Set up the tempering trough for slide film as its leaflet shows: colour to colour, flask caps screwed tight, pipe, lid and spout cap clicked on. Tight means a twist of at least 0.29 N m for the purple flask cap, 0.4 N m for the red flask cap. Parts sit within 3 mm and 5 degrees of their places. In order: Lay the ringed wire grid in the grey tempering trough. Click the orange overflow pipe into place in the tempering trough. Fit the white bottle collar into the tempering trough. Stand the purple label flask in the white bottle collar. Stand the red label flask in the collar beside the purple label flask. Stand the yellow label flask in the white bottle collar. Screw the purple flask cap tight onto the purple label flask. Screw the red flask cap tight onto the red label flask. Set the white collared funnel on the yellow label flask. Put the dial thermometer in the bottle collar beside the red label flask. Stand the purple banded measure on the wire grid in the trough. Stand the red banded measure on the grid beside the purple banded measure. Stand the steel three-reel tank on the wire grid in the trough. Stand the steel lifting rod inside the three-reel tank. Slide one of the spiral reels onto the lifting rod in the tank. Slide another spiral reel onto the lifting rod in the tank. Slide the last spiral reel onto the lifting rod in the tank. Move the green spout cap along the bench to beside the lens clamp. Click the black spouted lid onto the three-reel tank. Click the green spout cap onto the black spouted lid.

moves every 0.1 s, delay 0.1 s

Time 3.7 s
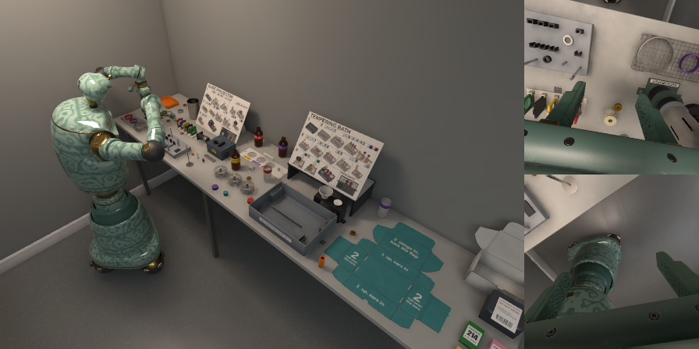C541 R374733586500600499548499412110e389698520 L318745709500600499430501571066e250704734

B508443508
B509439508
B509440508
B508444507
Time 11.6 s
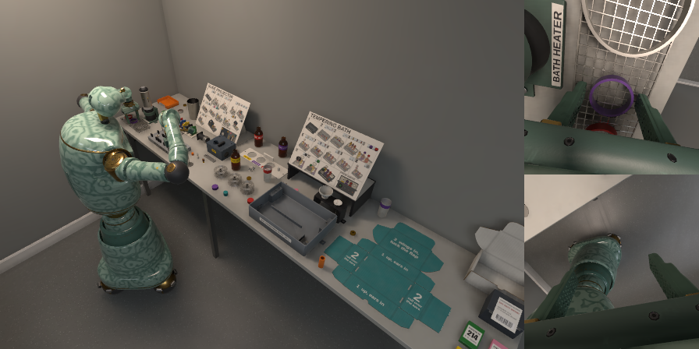C541 R402733555500600500552500414077e420698488 L273794742500600500430500428052e238724681

R499499499500500500474 L500500499500500500490
L500500499500500500490
L499500500500500500490
R506504504500503500500 L500491500
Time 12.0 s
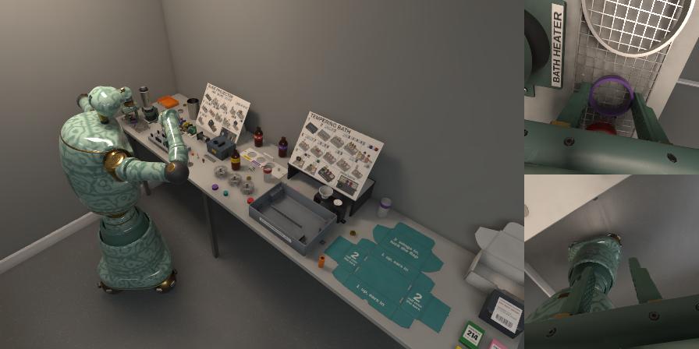C541 R402733554500600500552500414044e420698488 L273794741500600500430500428052e238724681

R516512512500507500500 L500477499
R527521520500512500500 L503463494500501500500e493501494
R534527526500515500500 L505453486500504500500e491501493
R538530529501517499500 L509455477500512500500e489502490
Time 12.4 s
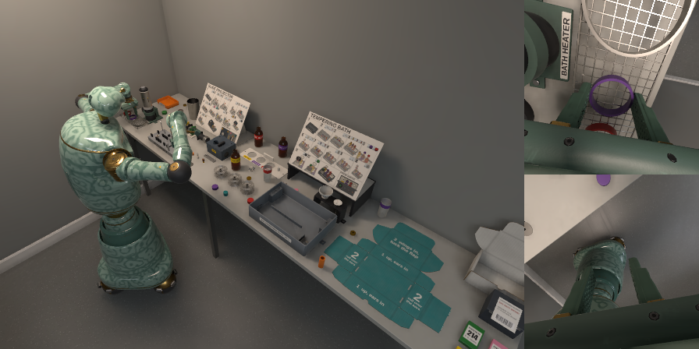C541 R409739560499600499541499409044e422701491 L274784740500600500429500429052e236724679

R540531530501518499500 L512466467500522500500e488502489
R541531530501518499500 L515478459499529500500e487503487
R541532531501518499500 L517485452499532501500e487503486
R540531531501518499500 L519488449499533500500e489503487
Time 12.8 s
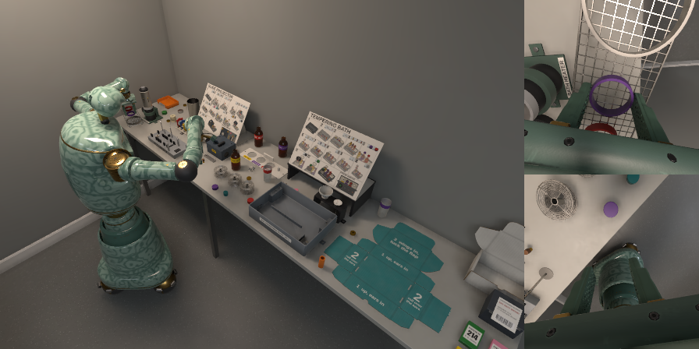C541 R426752573499600499517499401044e426707500 L279771726500600501410500456052e231725674

R540531530501518499500 L520488448499533500500e490501489
R537529528501517499500 L523489448498532500500e495500494
R533526525501515499500 L527489448498532500500e500498501
R528521521501512499500 L532488451499532500500e507495509
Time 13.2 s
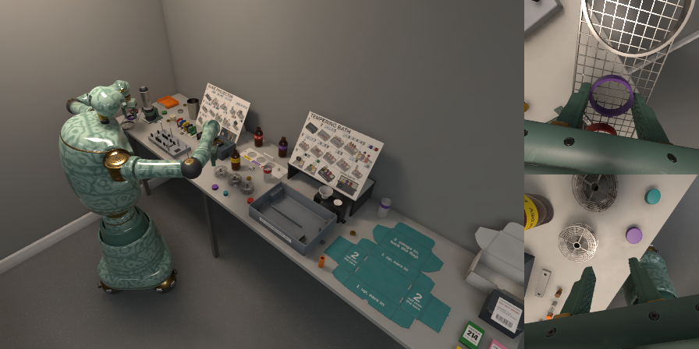C541 R442765585499600500492499400044e428714513 L288766705500600501400500501052e227726669

R521516516501509499500 L537487453499531500500e515491518
R513509510501506499500 L539487456499530500500e523489525
R506503505 L539488460499531500500e529487529
L538490466499531500500e534486530
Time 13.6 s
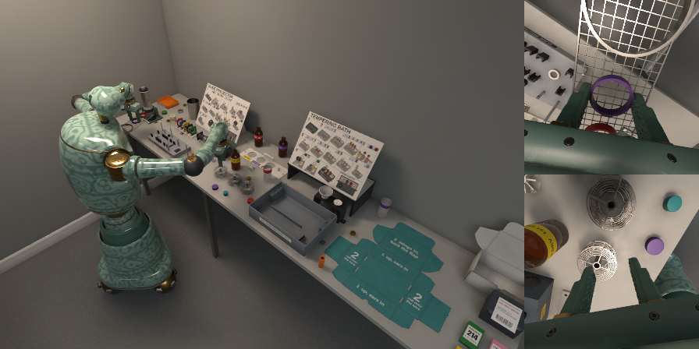C541 R449771591500600500480500402044e427717521 L303761686500600501410499543052e232722676

L537490471498531500500
R499499500500500500500 L537490473499532500500
L537490474499533500500
L539490475499533500500
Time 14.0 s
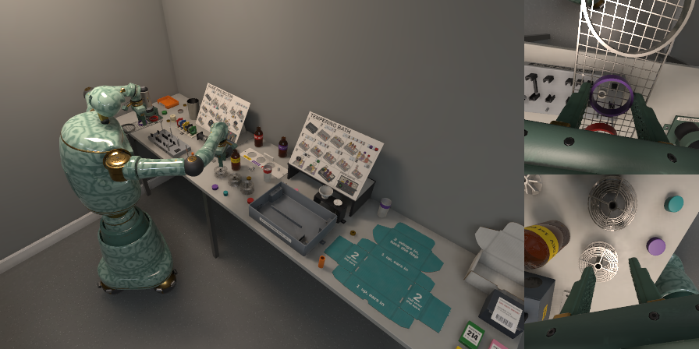C541 R449771591500600500480500402044e428718522 L319757675499600501438499578052e247716688

R500500499 L541490475499533499500
L544490475499533499500e555478516
L545490476499533500500
L545489477500531500500
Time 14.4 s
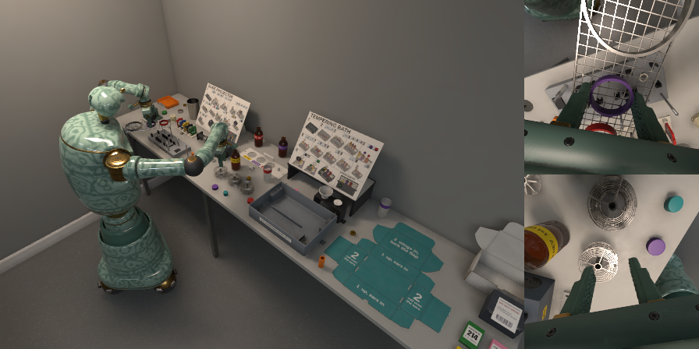C541 R449771591500600500480500402044e428718522 L336753665500600500480500598052e269708696

L542490479499528499500
L535492483499523499500
L526494487500517499500
L517496492500511499500
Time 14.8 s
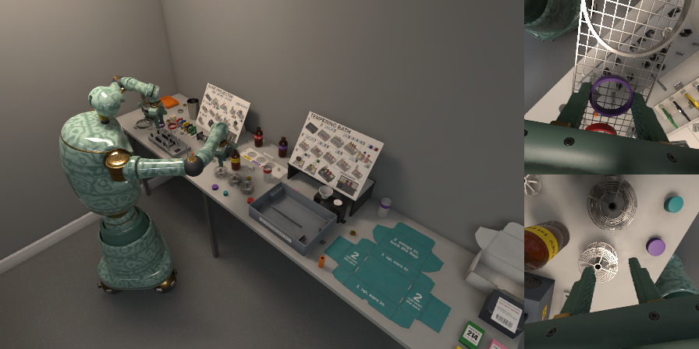C541 R449771591500600500480500402044e427718522 L352750657500600500517500598052e290702697

hold
L501499499
hold
hold
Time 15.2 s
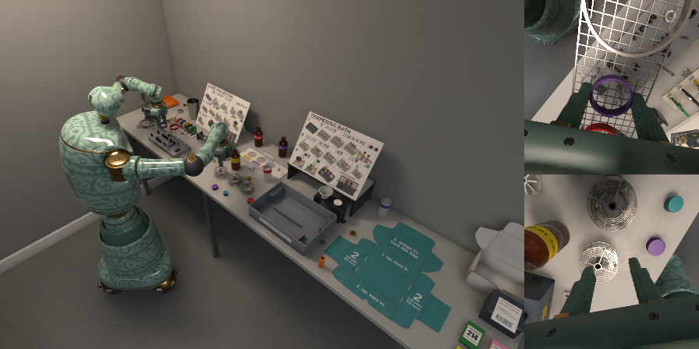C541 R449771591500600500480500402044e427718522 L355749656501600500524500597052e295702696

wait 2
B501498499
B504495496
B507491493
B510487491
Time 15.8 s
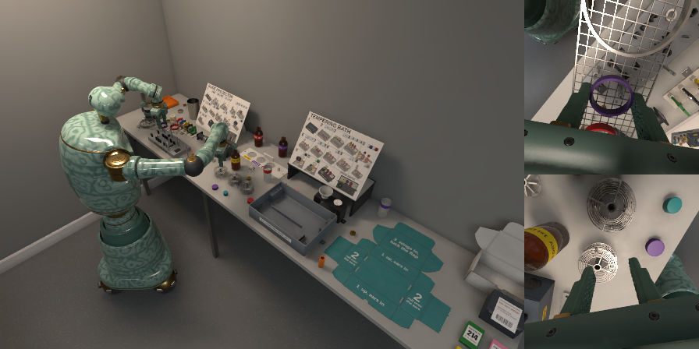C541 R450770590500600500480500402044e428718521 L356749655501600500524500597052e297702696

B513482488
B515479486
B517477484
B519474482
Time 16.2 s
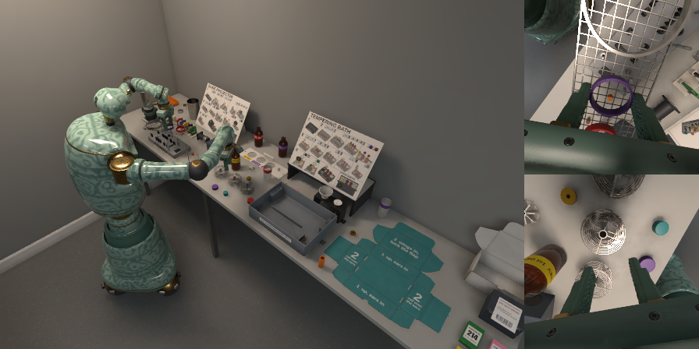C541 R459771581500600500476500403044e435718513 L367749650501600500527500596052e309702693

B521471479
B522469478
B523468478
B523468478
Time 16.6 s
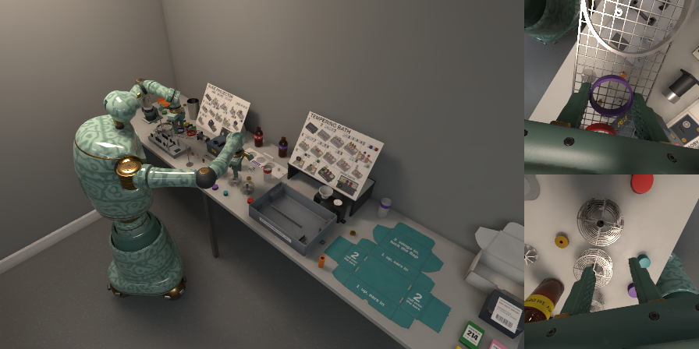C541 R474771566500600500471500404044e445718500 L386749640501600500533500594052e331702686

B524467477
B524467477
B523469478
B522470479
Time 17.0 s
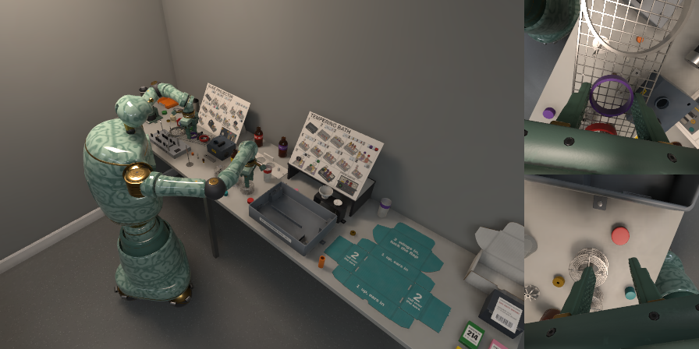C541 R490771548500600500465500406044e457718483 L407749628501600500539500592052e354702677

B520472480
B518474482
B517476484
B515480486
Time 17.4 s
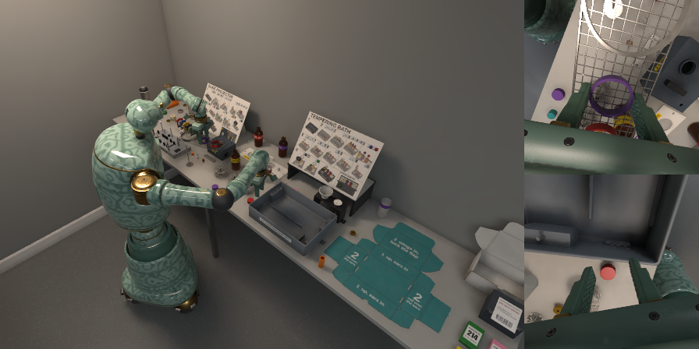C541 R502771531500600500459500409044e466718468 L424749615500600500544500590052e375702668

B512484488
B509487491
B507491494
B504495496
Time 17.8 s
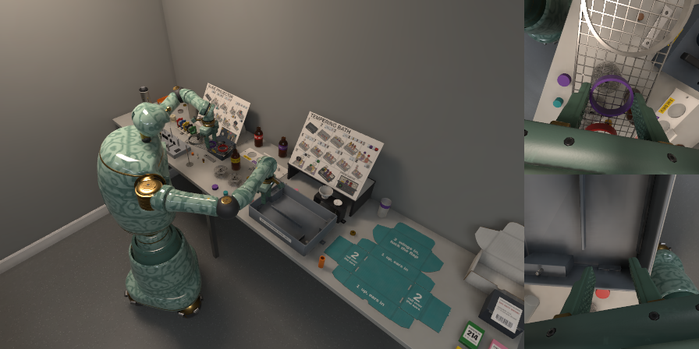C541 R510771520500600500456500410044e471718459 L435749607500600500547500588052e387702661

B502498498
B502498499
B504497497
B507495495
